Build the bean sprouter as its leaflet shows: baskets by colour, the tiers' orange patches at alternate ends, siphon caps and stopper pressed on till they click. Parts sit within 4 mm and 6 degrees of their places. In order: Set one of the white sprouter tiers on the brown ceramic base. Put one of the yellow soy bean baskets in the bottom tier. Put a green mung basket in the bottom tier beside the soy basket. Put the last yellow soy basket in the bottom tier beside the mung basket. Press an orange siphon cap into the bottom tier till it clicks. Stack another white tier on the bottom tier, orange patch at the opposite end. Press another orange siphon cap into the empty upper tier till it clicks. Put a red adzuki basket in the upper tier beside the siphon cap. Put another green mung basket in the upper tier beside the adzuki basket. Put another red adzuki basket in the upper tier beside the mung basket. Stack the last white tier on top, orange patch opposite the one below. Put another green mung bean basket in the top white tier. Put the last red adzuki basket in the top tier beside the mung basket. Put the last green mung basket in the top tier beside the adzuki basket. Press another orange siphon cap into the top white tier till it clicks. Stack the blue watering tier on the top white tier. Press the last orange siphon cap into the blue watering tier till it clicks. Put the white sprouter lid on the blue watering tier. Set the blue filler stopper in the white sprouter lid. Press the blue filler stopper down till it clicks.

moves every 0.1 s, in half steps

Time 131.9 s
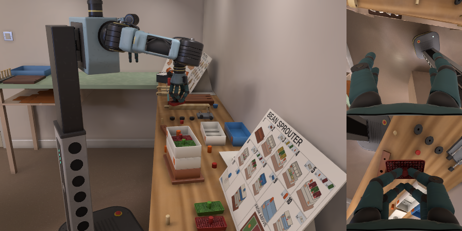C518 R511596593500600501578499562007t519490631i519514631m481506630r481494630e517531520 L442560685500600500517500401112t519566631i519434631m481434631r481566631e370526700

R523478342499516502500e452472351
R521478342497516501500e437466355
R517478340496518502500
R513476342496518502500
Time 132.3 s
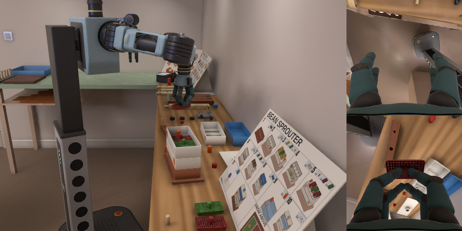C518 R515592566500600501584500554007t519490631i519514631m481506630r481494630e507525493 L443559684500600500517500401112t519566631i519434631m481434631r481566631e371526700

R511476343497518501500
R508476343497516501500
R505478341497516501500
R503478340497516501500
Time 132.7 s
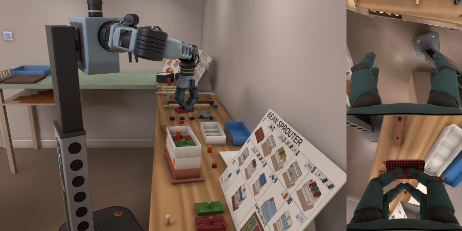C518 R517588538500600501589500545007t519490631i519514631m481506630r481494630e485519473 L442559684500600500517500401112t519566631i519434631m481434631r481566631e371527700

R499476342497518501500
R496476342497518501500e366474462
R495476341497518501500e372482475
R493478340497516501500e387486488
